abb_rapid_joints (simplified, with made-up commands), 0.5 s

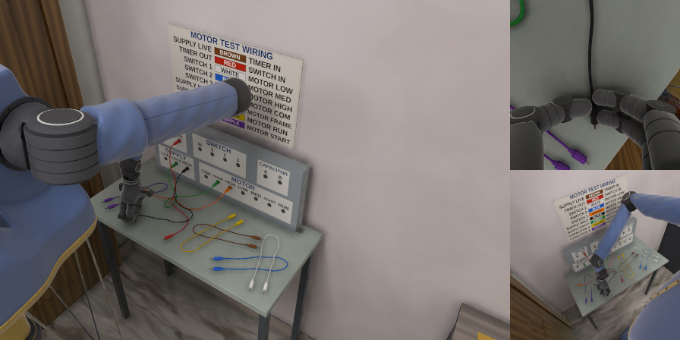R joints 81 15 -124 110 -52 -19 -10, 514 41 2, -3 10 -99, -98 -18 1, 3, tips 0 -16 158, 15 6 159, -15 14 160. Torso joints 905. Camera -417 -861 1178, 73 30 -61, 40 -91 3
MoveAbsJ [80.7,14.8,-124.4,110.5,-51.9,-19.4,-10.0], v10, fine, tool0;
g_MoveTo 2.9;
Set_thumb [0.0,-15.6,157.9];
Set_index [15.2,5.9,158.8];
Set_middle [-15.2,13.7,160.1];
Set_torso [904.5];

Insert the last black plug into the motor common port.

MoveAbsJ [81.5,15.1,-123.8,111.6,-52.5,-19.1,-9.4], v30, fine, tool0;
g_MoveTo 0.0;
Set_thumb [0.0,-1.9,150.0];
Set_index [15.2,-3.7,153.7];
Set_middle [-15.2,1.7,153.9];
